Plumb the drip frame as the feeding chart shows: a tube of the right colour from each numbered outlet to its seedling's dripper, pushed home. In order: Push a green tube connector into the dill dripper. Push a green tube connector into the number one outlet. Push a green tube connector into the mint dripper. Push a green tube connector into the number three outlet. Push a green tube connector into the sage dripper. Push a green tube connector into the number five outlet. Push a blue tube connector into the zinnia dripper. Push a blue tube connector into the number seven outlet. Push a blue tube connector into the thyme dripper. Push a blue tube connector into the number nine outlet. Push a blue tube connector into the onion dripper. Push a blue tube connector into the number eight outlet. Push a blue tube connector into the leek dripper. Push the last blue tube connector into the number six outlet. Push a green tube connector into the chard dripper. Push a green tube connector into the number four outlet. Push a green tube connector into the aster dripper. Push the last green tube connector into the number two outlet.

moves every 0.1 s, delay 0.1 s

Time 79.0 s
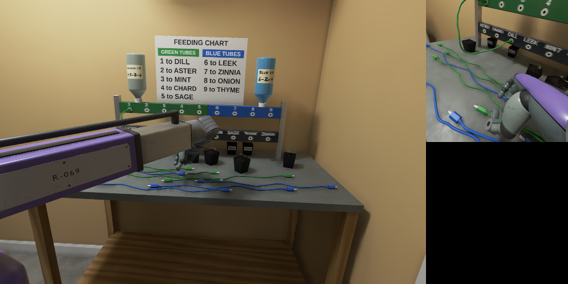C516 R462588452459590485479507598010t517527604i518568605m506536587r492531578l482532570e475543415

R487523494500503500500
R485528494500503500500
R487523496500502500500
R492515497
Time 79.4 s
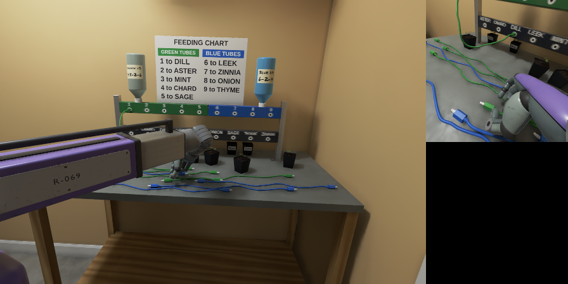C516 R457597450458590486483507598010t517527604i518568605m506536587r492531578l482532570e470551412

R497509498
R499505499
R499502500
hold
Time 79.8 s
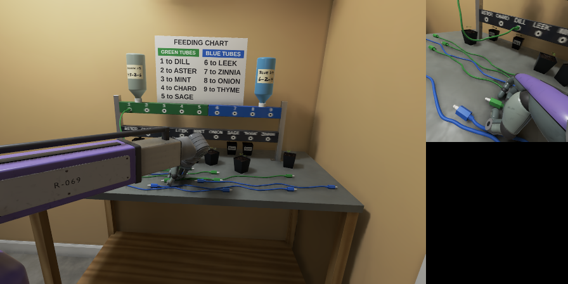C516 R455602450458590487484507598009t517527604i518567605m506536587r492531578l482532570e468555411

R500500499i499500501
hold
Rt500501500i499499501
R500501499t500505500i500496500
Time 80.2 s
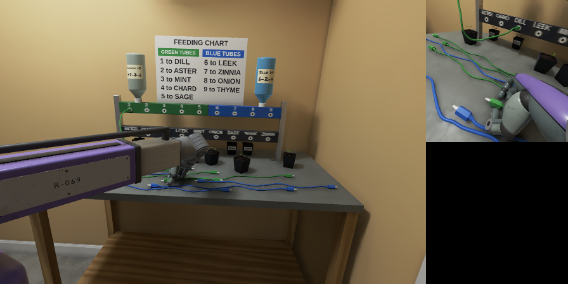C516 R455602450458590487484507598009t517528604i518567605m506536587r492531578l482532570e468555411

hold
Ri500496500
Rt500503500i500496500
Ri500496500
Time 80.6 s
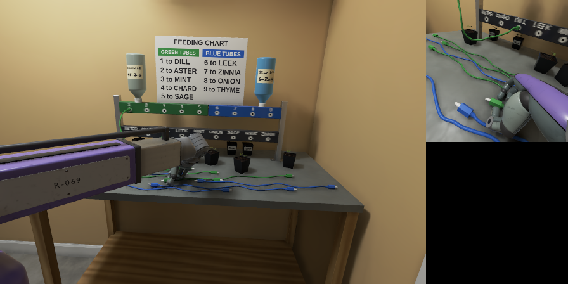C516 R455602450458590487484507598003t517531604i518563604m506536587r492531578l482532570e468556411

Rt500503500i501496500
Ri500499500
Rt501508496i502492496m500499498r500500498l501500499
Rt502516491i503485490m500498496r500499496l501499496
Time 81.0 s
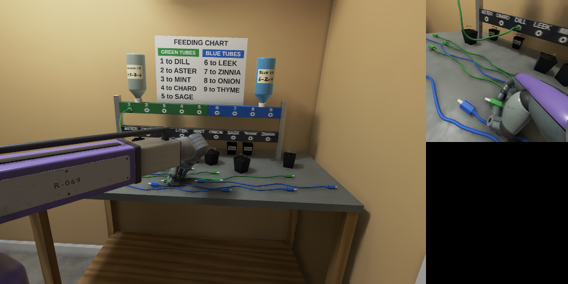C516 R455602450458590487484507598000t517533605i519560604m506536587r492531578l482532570e468556411

Rt503522486i505480484m500498496l502499496
Rt502518489i503484489m500498496r500499496l502499496
Rt501514492i502490494m500498496r500499496l502500496
Rt501511493i501493497m500499496r500499496l501499496
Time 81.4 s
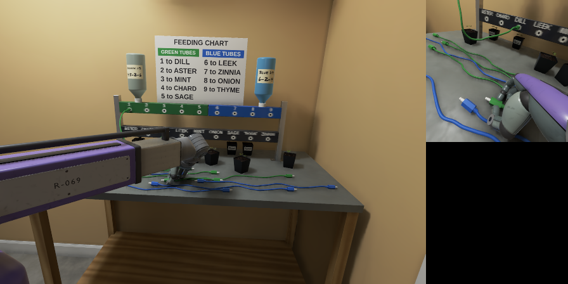C516 R455602450458590487484507598000t518534605i520556601m506534582r492530575l483531566e467556411

Rt501513493i501491496m501499496r500499496l501499496
Rt501515491i502488494m501499496r500499496l500499496
Rt502517489i503486491m500499496r500499496
Rt503520486i504483488m500499496r500499496l500500498
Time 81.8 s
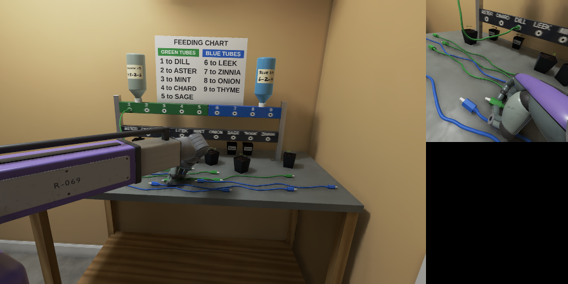C516 R455602450458590487484507598000t517535606i519557603m507533578r492529570l484530561e468555411

Rt503522484i504482486m500499496r500499496l500501498
Ri504481486m500500496r500500496
Rl500501499
Rm500501498r500500497
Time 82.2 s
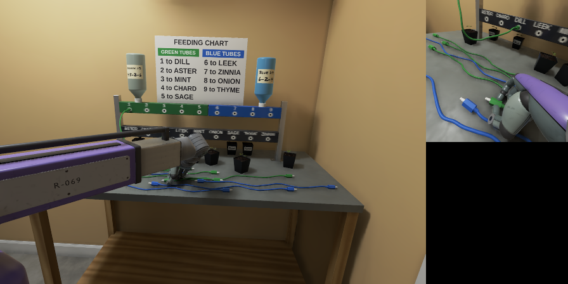C516 R455602450458590487484507598000t517535605i519557603m507532573r492528566l483531558e468555411

hold
hold
Rt503523483m500500499r499501498l501499505
hold
hold
Rl502499505
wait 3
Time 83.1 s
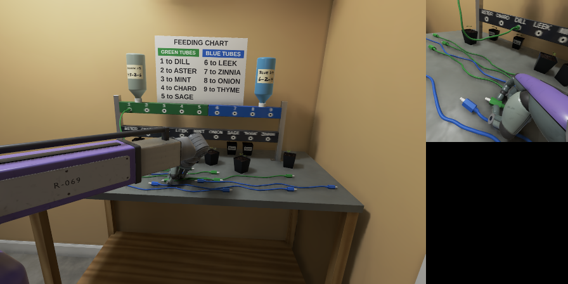C516 R455602450458590487484507598000t517535605i519557603m507532570r492529566l483529562e468555411

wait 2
R500492501501501500500
R500482502501502500500
R502468502502505500500
R505459503504509500500
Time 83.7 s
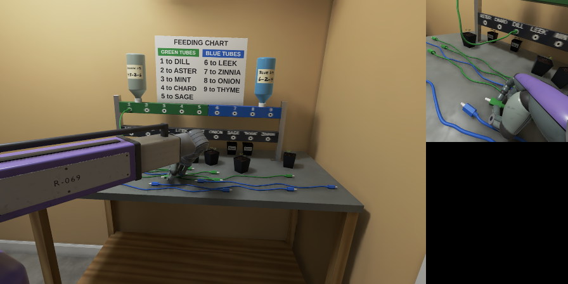C516 R455597451458590488486506599000t517535606i519557603m507532570r492529566l483529562e467553410

R509453503506513500500
R512451504507516499500
R514454503508518498500
R514458503507519498500
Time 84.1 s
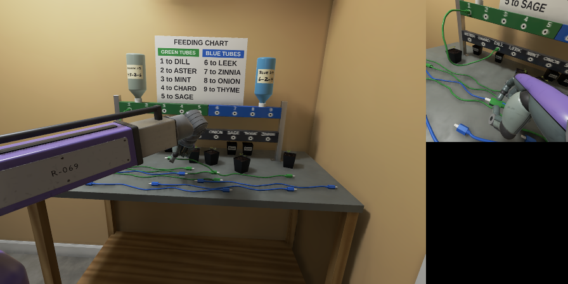C516 R459578453458591504506498600000t517535606i519557603m507532570r492529566l483529562e466539405

R514462504507519498500
R513465505507518497500
R513468506507518497500
R512471507506518496500
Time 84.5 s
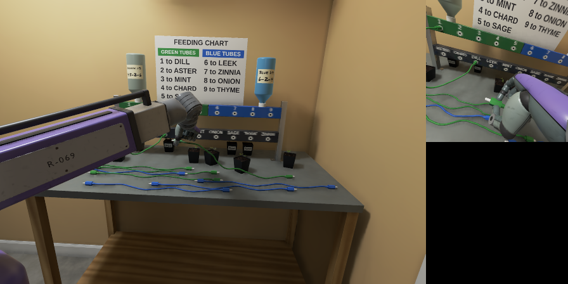C516 R466560456466590526535486593000t517535606i519557603m507532570r492529566l483529562e460525399

R512474508505519496500
R512477509505519496500
R511481512505519495500
R510485514504519495500
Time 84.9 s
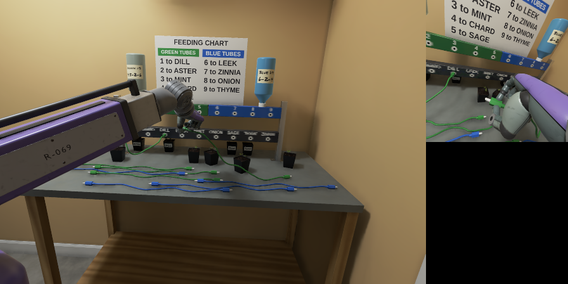C516 R471551461478590538555479581000t516535606i519557603m507532570r492529566l483529562e455521398

R509490517504519495500
R509495519503519495500
R507500521503520495500
R506504524502520494500
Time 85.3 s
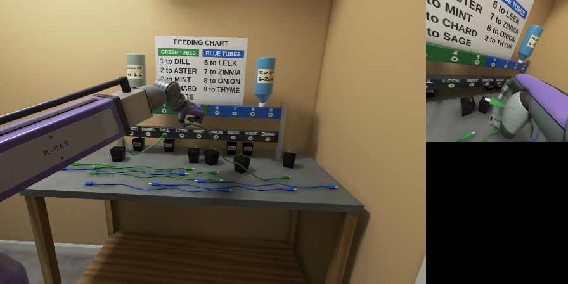C516 R475548469496589546573471562000t516535606i519557603m507532570r492529566l483529562e447519405

R505509527502519494500
R505513530502519495500
R505517531501520495500
R505520532500520495500
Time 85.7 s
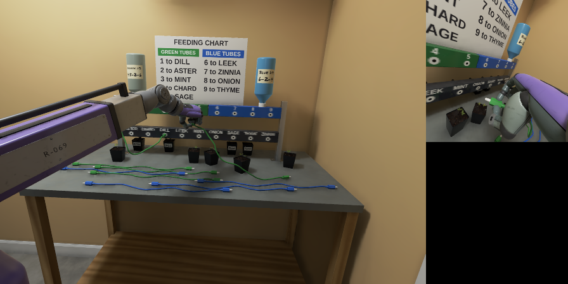C516 R478552480515587547585465538000t516535606i519556603m507532570r492529566l483529562e439524419

R505521531500519494500
R505523531499519494500
R505526533499520494500
R505528535499519494500
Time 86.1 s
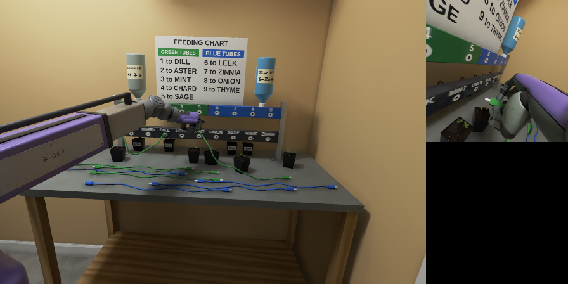C516 R480561494534585540590458514000t516535606i519556603m507532570r492529566l483529562e432533440

R504527533499515494500
R502524527499510495500
R501519520500506497500
R500512513500502498500
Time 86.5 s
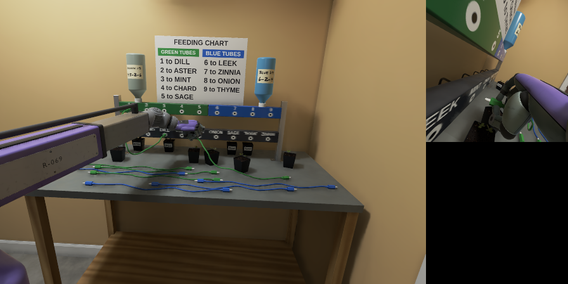C516 R482573507547582532587451497000t516535606i519556603m507532570r492529566l483529562e428545462

R500504504
R500501500
hold
hold
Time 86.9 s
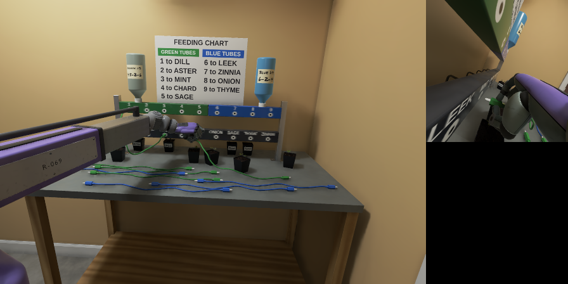C516 R482575509549582531587450496000t516535606i519556603m507532570r492529566l483529562e427549467

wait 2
R501498498500501500500
hold
R501498498
hold
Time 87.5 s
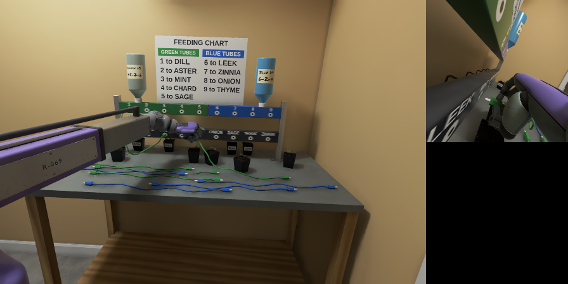C516 R482575509549582531587450495000t516535606i519556603m507532570r492529566l483529562e427549467

hold
hold
R500499500501499500500
R501499502504498500500
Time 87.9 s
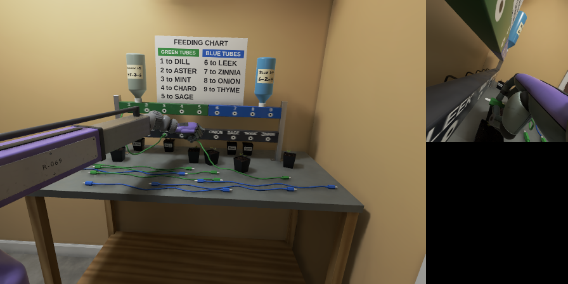C516 R482575509549582531587450495000t516535606i519556603m507532570r492529566l483529562e427549467

R501499503506498499500
R501499503506498499500
R501499503505498499500
R501499503
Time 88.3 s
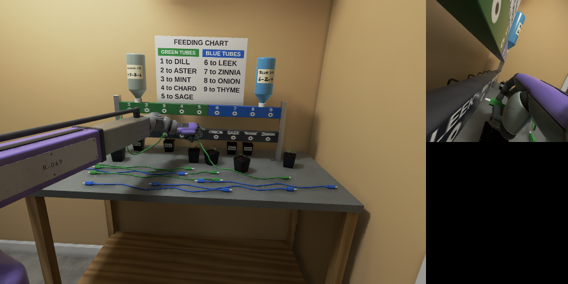C516 R482575511548579538586450494000t516535606i519556603m507532570r492529566l483529562e428550466

R500499503
R500498503
R501498502
R501499503
